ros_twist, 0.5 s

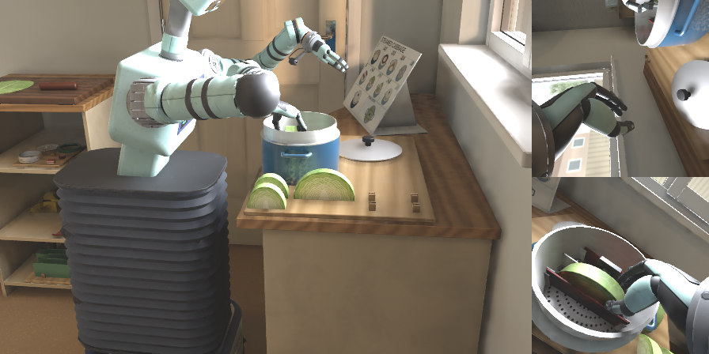R 411 -33 128, 1 26 -97, 100 -1 1, 30, tips 12 18 105, 18 61 105, 3 62 106. L 540 260 244, 77 0 -64, -22 94 -25, 20, tips 13 -23 104, 17 -56 106, 3 -56 106. Base. Camera 578 -1464 589, -15 92 -37, 99 15 -3

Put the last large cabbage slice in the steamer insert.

right_twist: {linear: {x: 0.004, y: -0.003, z: 0.028}, angular: {x: 0.00, y: 0.00, z: 0.00}}
right_gripper: {position: 0.031}
right_thumb: {thumb_x: 0.000, thumb_y: 0.000, thumb_z: 0.000}
right_index: {index_x: 0.000, index_y: 0.000, index_z: 0.000}
right_middle: {middle_x: 0.000, middle_y: 0.000, middle_z: 0.000}
left_twist: {linear: {x: 0.000, y: 0.000, z: 0.000}, angular: {x: 0.00, y: 0.00, z: 0.00}}
left_gripper: {position: 0.020}
left_thumb: {thumb_x: 0.000, thumb_y: 0.000, thumb_z: 0.000}
left_index: {index_x: 0.000, index_y: 0.000, index_z: 0.000}
left_middle: {middle_x: 0.000, middle_y: 0.000, middle_z: 0.000}
cmd_vel: {linear: {x: 0.000, y: 0.000}, angular: {z: 0.000}}
